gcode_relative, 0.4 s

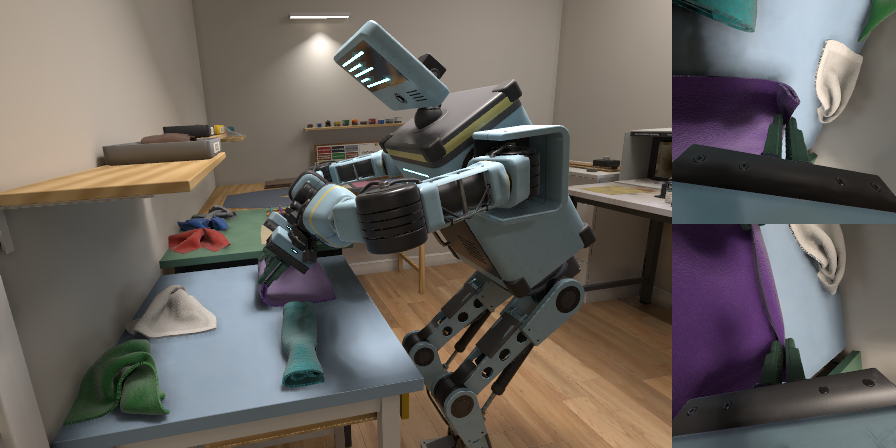R 583 -76 813, 67 22 -71, 73 0 68, 7. L 583 78 813, 68 -10 -73, 73 0 68, 6. Base. Camera 566 949 1162, -17 -95 -25, -98 19 -5

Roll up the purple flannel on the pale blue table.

T1 G91 G1 X8.3 Y0.1 Z-2.2 A0.0 B-2.2 C0.0 S6.3
T2 G91 G1 X8.1 Y0.3 Z-2.5 A-0.5 B-2.0 C0.2 S7.2
